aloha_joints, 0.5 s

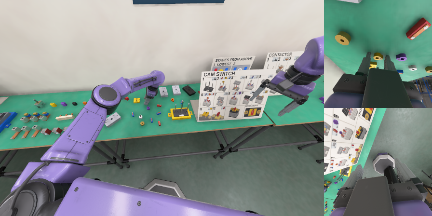R joints 149 60 44 97 77 118 -152, 480 -360 258, 0 0 -100, -64 -76 0, 94. L joints 95 7 55 42 -43 -108 -10, 636 213 18, -10 40 -91, -97 -25 0, 40. Torso joints 726. Base. Camera 126 12 586, 63 10 -77, 16 -99 0
[1.659, 0.130, 0.957, 0.736, -0.750, -1.877, -0.170, 0.43, 2.604, 1.046, 0.772, 1.691, 1.344, 2.052, -2.661, 1.00, 0.726, 0.000, 0.000, 0.000]

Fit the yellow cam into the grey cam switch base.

[1.684, 0.139, 0.958, 0.755, -0.735, -1.897, -0.162, 0.00, 2.604, 1.046, 0.772, 1.692, 1.343, 2.052, -2.661, 1.00, 0.726, 0.000, 0.000, 0.000]
